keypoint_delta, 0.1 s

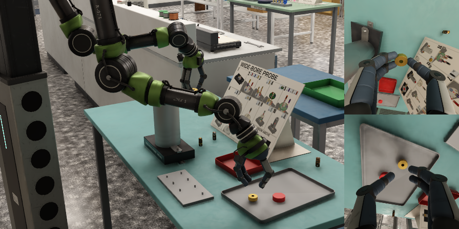R 208 681 1252, 7 99 10, -81 0 58, 30, tips 0 -24 146, 12 23 147, -12 23 147. L 59 554 1792, 0 100 0, 80 0 60, 19, tips 0 19 145, 12 -17 146, -12 -17 146. Base. Camera 1511, -2 34 94, 100 5 0

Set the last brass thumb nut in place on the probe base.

R500507500503500497496500502t500500500i500501500m500500500 L500500500488500491512500509t500491497i500508497m500508497 B500500500
